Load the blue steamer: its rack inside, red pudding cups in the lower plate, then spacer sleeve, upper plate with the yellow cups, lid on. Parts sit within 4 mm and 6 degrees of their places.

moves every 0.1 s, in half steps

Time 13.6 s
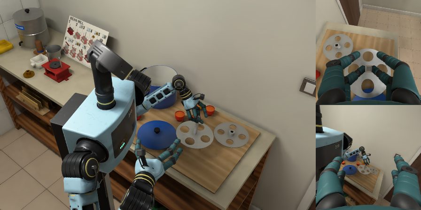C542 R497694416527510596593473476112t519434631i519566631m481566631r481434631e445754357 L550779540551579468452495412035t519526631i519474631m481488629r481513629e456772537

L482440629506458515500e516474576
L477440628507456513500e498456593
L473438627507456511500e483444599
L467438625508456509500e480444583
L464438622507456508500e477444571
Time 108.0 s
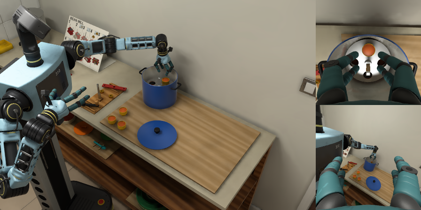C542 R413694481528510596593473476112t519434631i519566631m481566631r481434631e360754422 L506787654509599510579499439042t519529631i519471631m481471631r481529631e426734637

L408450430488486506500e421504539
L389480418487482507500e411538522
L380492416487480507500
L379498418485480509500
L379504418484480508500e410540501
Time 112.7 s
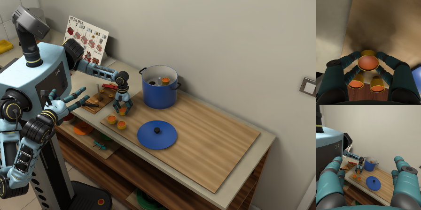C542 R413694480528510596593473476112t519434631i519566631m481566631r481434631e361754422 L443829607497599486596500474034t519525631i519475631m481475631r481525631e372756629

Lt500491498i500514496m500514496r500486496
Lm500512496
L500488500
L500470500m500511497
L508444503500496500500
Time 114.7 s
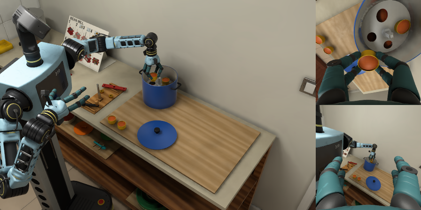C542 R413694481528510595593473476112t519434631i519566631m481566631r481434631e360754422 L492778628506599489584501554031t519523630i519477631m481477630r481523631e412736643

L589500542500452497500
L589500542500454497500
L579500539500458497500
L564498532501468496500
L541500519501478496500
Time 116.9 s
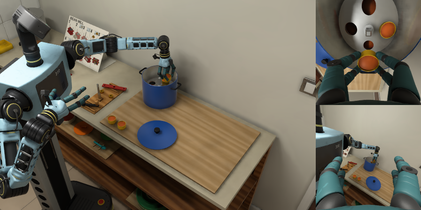C542 R413694481528510595593473476112t519434631i519566631m481566631r481434631e360754422 L510787636511599491562500578031t519523630i519477631m481477630r481523631e428732637

L500594497
L498584496
L498568496
L498550496
L498538499
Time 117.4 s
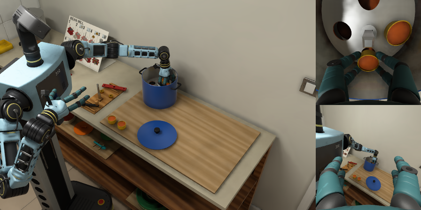C542 R413694481528510595593473476112t519434631i519566631m481566631r481434631e360754422 L511805636511599491562500578031t519523630i519477631m481477630r481523631e429739632

L497532498
L496526499
L496516499
hold
hold
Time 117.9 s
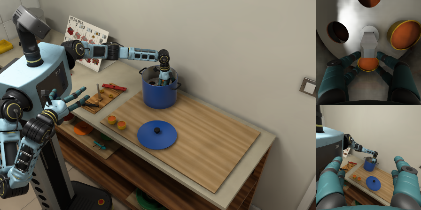C542 R413694481528510595593473476112t519434631i519566631m481566631r481434631e360754422 L511810636511599491562500578031t519523630i519477631m481477630r481523631e430741631

hold
hold
hold
L497498500
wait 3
L497496500t500497499i500506498m500505499r500494498
Lt500499500i500499500m500499500r500499500
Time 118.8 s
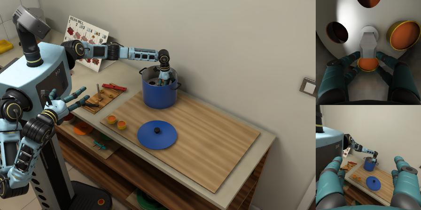C542 R413694481528510595593473476112t519434631i519566631m481566631r481434631e360754422 L511810636511599491562500578031t519524630i519476631m481476631r481523631e430741631

L497494500t500502500i500498500m500498500r500502500
L497492498t500504500i500496500m500496500r500504500
L496480499t500504500r500504500
L494464501e495494509
L494434501i500498500r500502500e494484518
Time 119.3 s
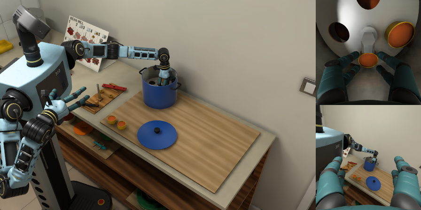C542 R413694481528510596593473476112t519434631i519566631m481566631r481434631e360754422 L511807636511599492562500578039t519528631i519472631m481472631r481527631e429740632

L492408501t500501500m500499500r500502500
L485386496502502501500m500499500
L474382485502506501500t500501500
L450408460506516502500m500499500e460452545
L425442434508526503500e447460545
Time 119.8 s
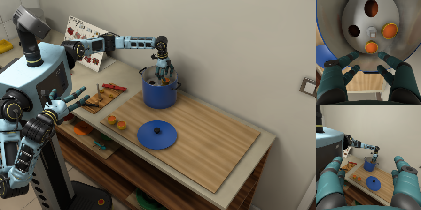C542 R413694481528510596593473476112t519434631i519566631m481566631r481434631e360754422 L506785633511599494566498575042t519529631i519471631m481471631r481529631e424731639

L405474413511532506500e440480537
L397490404511536506500
L394504404511536506500
L395516407511536506500
L398530410511534506500
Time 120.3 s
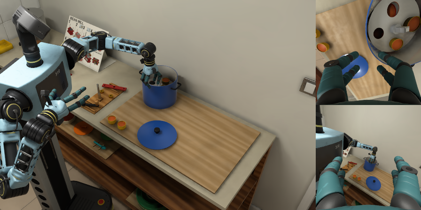C542 R413694481528510596593473476112t519434631i519566631m481566631r481434631e361754422 L485785614507600501583494556042t519529631i519471631m481471631r481529631e413731645

L401542412509534507500
L404554415509532507500
L407564417508532509500
L409570418507530508500
L411572420507530508500
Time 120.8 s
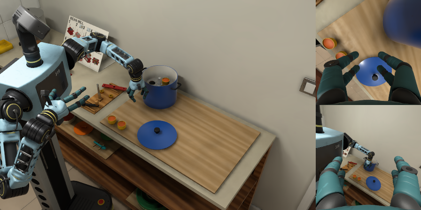C542 R413694481528510596593473476112t519434631i519566631m481566631r481434631e361754422 L468795598503600507593494537042t519529631i519471631m481471631r481529631e409733645

L411572420507530508500
L411570420507530508500
L412570421507530508500
L417566425507528508500
L430554437505524507500
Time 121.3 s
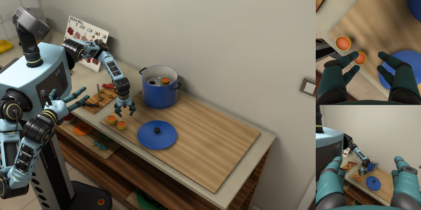C542 R413694480528510595593473476112t519434631i519566631m481566631r481434631e361754422 L448812581500599513599498514042t519529631i519471631m481471631r481529631e411743640

L449540452503518505500
L468522472
hold
hold
hold
hold
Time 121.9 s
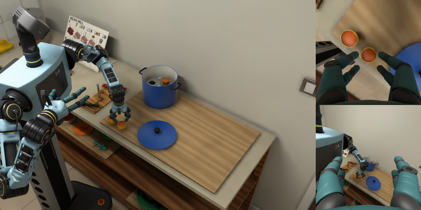C542 R413694480528510596593473476112t519434631i519566631m481566631r481434631e361754422 L443816576499599514600500508042t519529631i519471631m481471631r481529631e410749636

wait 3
L499502502
hold
L499502502
hold
hold
L499514502t500504500i500496500m500496500r500504500
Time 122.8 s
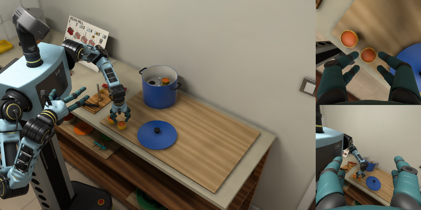C542 R413694480528510596593473476112t519434631i519566631m481566631r481434631e361754422 L443816576499599514600500508042t519529631i519471631m481471631r481529631e410749636

L499530502
L499546502
L499552502498502499500
L498552499
L498544499
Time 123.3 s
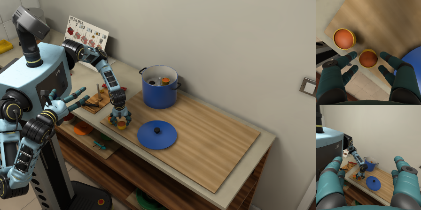C542 R413694480528510596593473476112t519434631i519566631m481566631r481434631e361754422 L444825576499599514600500508049t519533631i519467631m481468631r481533631e409752634

L497530500
hold
hold
hold
hold
Lt500495500i500505500m500505500r500495500
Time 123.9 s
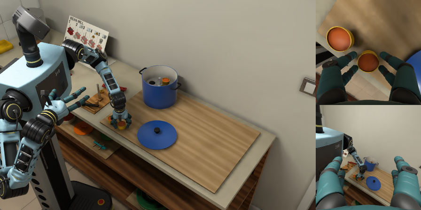C542 R413694480528510596593473476112t519434631i519566631m481566631r481434631e361754422 L444829576499599514600500507049t519533631i519467631m481467631r481533631e408753633

hold
Li500505500r500495500
Lt500496500i500505500m500505500r500495500
Lt500496500i500505500m500504500r500495500
Lt500496500i500505500m500505500r500495500
Lt500496500i500505500m500504500r500495500
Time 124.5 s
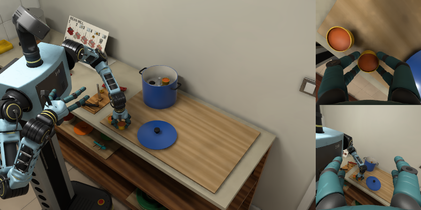C542 R413694480528510596593473476112t519434631i519566631m481566631r481434631e361754422 L444829576499599514600500507034t519525631i519475631m481475631r481525631e408753633

Lt500500501i500501500m500501500r500499500
Lt500497500i500506499m500505499r500494499
Lt500494498i500511497m500510497r500489497
Lt500491497i500514496m500513496r500486496
hold
L500488500t500493498
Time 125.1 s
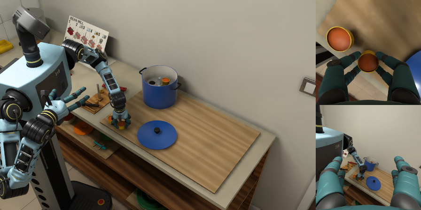C542 R413694480528510596593473476112t519434631i519566631m481566631r481434631e361754422 L444829576499599514600500507031t519523630i519476631m481477630r481523631e408753633

L500470500
L509446507500496500500e506482512
L527424521500490500500e511468521
L548414540500484500500e517456526
L569412554500478500500
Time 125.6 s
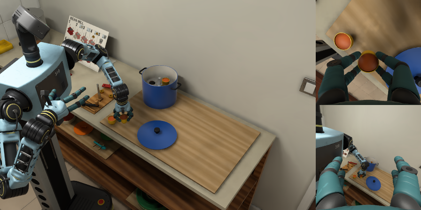C542 R413694480528510596593473476112t519434631i519566631m481566631r481434631e360754422 L449816580498599513599500513030t519523630i519476631m481477630r481523631e410748636

L582414567500476500500
L587414571500472500500
L586414575500472500500
L582414577500472500500
L575414582498472499500e510456516
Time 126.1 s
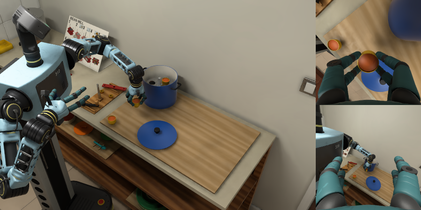C542 R413694480528510596593473476112t519434631i519566631m481566631r481434631e360754422 L467798595495599512594501533030t519523630i519476631m481477630r481523631e415736642

L567412586501472498500
L561412591501470498500
L558414594501470498500
L555426602500468500500
L550444611502468501500
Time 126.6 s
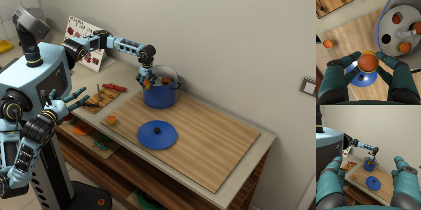C542 R413694481528510596593473476112t519434631i519566631m481566631r481434631e360754422 L480781615493599510585501553030t519523630i519476631m481477630r481523631e416729644

L542464622503466500500
L532482632503466500500
L522494637504466501500
L517500638504466501500
L512500624506470499500
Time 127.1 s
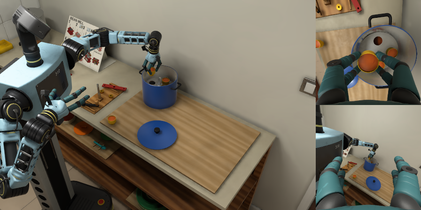C542 R413694481528510595593473476112t519434631i519566631m481566631r481434631e360754422 L487778640490599508571502570030t519523630i519476631m481477630r481523631e416727645

L509500599506476499500
L504500566506484499500
L501500534
L497500513503496500500
hold
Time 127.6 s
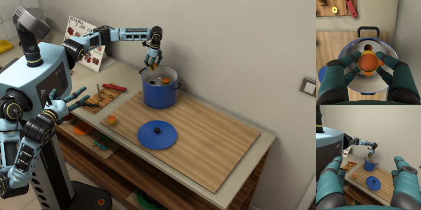C542 R413694481528510595593473476112t519434631i519566631m481566631r481434631e360754422 L489778654489599508562500578030t519523630i519476631m481477630r481523631e418724645

hold
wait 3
L495498496
hold
L495498496
hold
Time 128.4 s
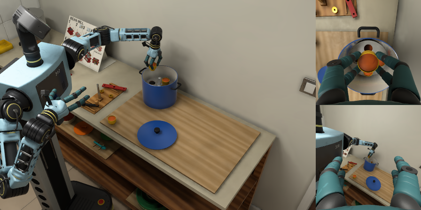C542 R413694481528510595593473476112t519434631i519566631m481566631r481434631e360754422 L488778654489599509562500578030t519523630i519476631m481477630r481523631e418724645

hold
L497514498
L496534499
L496562499
L494582501e502528491
L496594499
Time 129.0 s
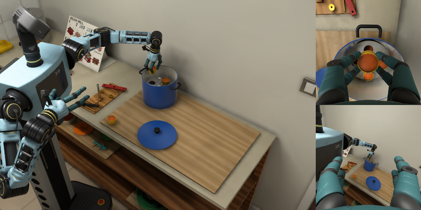C542 R413694481528510595593473476112t519434631i519566631m481566631r481434631e361754422 L488785654489599509562500578030t519523630i519476631m481477630r481523631e418726644

L496596499
L494584501
L494568501
L494550501
L494540501
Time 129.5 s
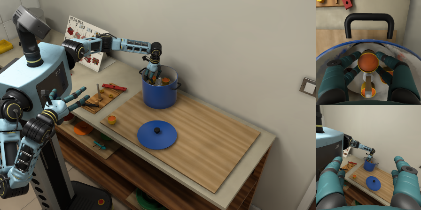C542 R413694481528510595593473476112t519434631i519566631m481566631r481434631e361754422 L488804654489599509562500578030t519523630i519476631m481477630r481523631e419733641

L494532501
L496526499
L496516499500502500500
hold
L498500499
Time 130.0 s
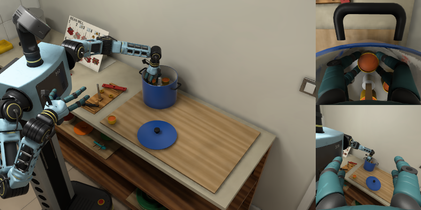C542 R413694481528510595593473476112t519434631i519566631m481566631r481434631e361754422 L487810654489599509563500578030t519523630i519476631m481477630r481523631e420736640

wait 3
Lt500497499i500507498m500506499r500494498
Lt500499500i500501500m500499500r500501500
L496496499t500502500i500498500m500498500r500502500
L497494500t500504500i500496500m500496500r500504500
L498480499t500504500i500496500
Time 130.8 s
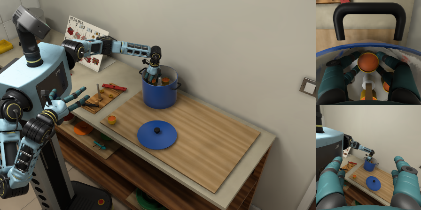C542 R413694481528510596593473476112t519434631i519566631m481566631r481434631e361754422 L487809654489599509563500578035t519526630i519474631m481474631r481525631e420736640

L500460497m500497500
L501426496r500503500
L498398493e491458521
L490380484499508502500t500501500i500499500e481454524
L478382473496518502500m500499500e473470522
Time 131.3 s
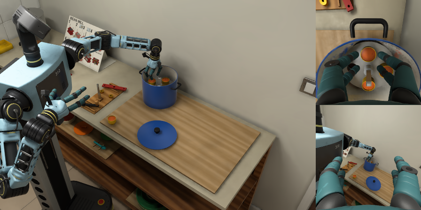C542 R413694481528510596593473476112t519434631i519566631m481566631r481434631e360754422 L488795653489599509563500577041t519528630i519471631m481472631r481529631e418729644

L465414457493532502500
L452450447492540504500
L443478443491546505500
L439490442491548505500
L440496440489548504500
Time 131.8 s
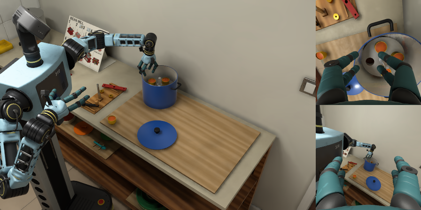C542 R413694481528510596593473476112t519434631i519566631m481566631r481434631e361754422 L480783644490599507580504560042t519529630i519471631m481471631r481529631e408732646

L440498440489548504500e455510505
L441502439489548504500e457504507
L441506439489550504500
L441514439489550504500
L441522439489550504500
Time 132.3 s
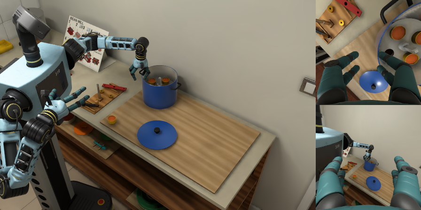C542 R413694481528510596593473476112t519434631i519566631m481566631r481434631e361754422 L467784631489599504596510524042t519529630i519471631m481471631r481529631e399735647

L441530439489548501500
L441538439489548501500
L440542440489548501500
L442546442489548501500e461516492
L443546440489548501500e462518490
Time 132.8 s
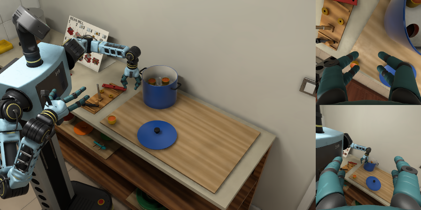C542 R413694481528510596593473476112t519434631i519566631m481566631r481434631e361754422 L456792618489599501599511488042t519529630i519471631m481471631r481529631e390738646

L443548440490548500500e465512493
L443548440488548499500
L442548442488548499500
L442548442488548499500
L442548442488548499500e477504494
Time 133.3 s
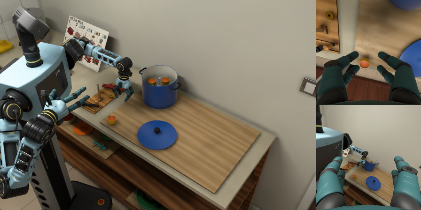C542 R413694480528510596593473476112t519434631i519566631m481566631r481434631e361754422 L445801606489599498590509457042t519529630i519471631m481471631r481529631e384739645

L443548440488548499500e482506494
L443548440488548499500
L444548441490546497500
L445546444490546497500
L455538454491538498500
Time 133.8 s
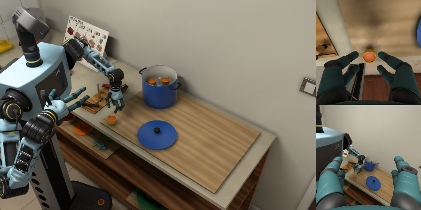C542 R413694480528510596593473476112t519434631i519566631m481566631r481434631e361754422 L432813593489599494567503426042t519529630i519471631m481471631r481529631e382740644

L466528466493528499500
L480516480496516499500
L489506491
hold
hold
